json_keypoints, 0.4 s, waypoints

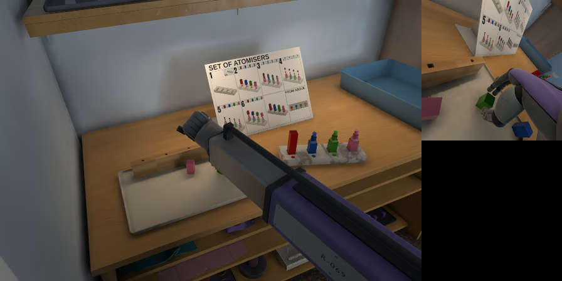R 736 -178 847, 0 0 -100, 14 -99 0, 36, tips 14 22 121, 24 73 123, 6 73 123, -9 31 78, -18 32 70. Base. Camera 170 331 1466, 63 -52 -57, -66 -75 -5
{"arm": {"points": [735.6, -178.4, 966.9, 732.2, -150.6, 846.9, 739.9, -206.0, 846.8], "thumb": [14.5, 22.2, 121.4], "index": [23.6, 73.0, 122.9], "middle": [6.1, 73.3, 122.6], "ring": [-8.7, 31.4, 78.4], "little": [-18.4, 32.2, 70.1]}, "base": [0.0, 0.0, 0.000]}

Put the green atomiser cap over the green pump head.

{"arm": {"points": [736.0, -178.6, 963.5, 733.1, -153.3, 843.5, 740.1, -203.7, 843.5], "thumb": [15.5, 25.2, 121.4], "index": [23.6, 69.0, 122.9], "middle": [6.0, 69.8, 122.6], "ring": [-8.8, 31.6, 78.0], "little": [-18.2, 32.3, 70.6]}, "base": [-0.1, 0.0, 0.000]}
